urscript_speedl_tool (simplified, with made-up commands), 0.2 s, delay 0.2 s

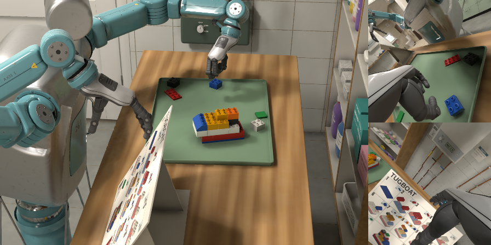R -147 716 1084, 0 100 0, 100 0 -9, 96, tips 15 -12 123, 21 106 124, 4 106 125. L 94 973 1784, 0 100 -1, 53 1 85, 14, tips 17 -26 106, 17 -67 108, 6 -43 74. Base. Camera 1036, -1 54 84, 100 1 0

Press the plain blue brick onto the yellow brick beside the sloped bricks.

right: speedl(in_tool([0.000, 0.000, 0.000, 0.00, 0.00, 0.00]), a=5)
right: rq_move(0)
right: set_thumb([0.000, 0.000, 0.000])
right: set_index([0.000, 0.000, 0.000])
right: set_middle([0.000, 0.000, 0.000])
left: speedl(in_tool([0.017, 0.022, 0.017, 0.00, 0.00, 0.05]), a=5)
left: rq_move(216)
left: set_thumb([0.000, 0.000, 0.000])
left: set_index([0.000, 0.000, 0.000])
left: set_middle([0.000, 0.000, 0.000])
set_base([0.000, 0.000, 0.00])
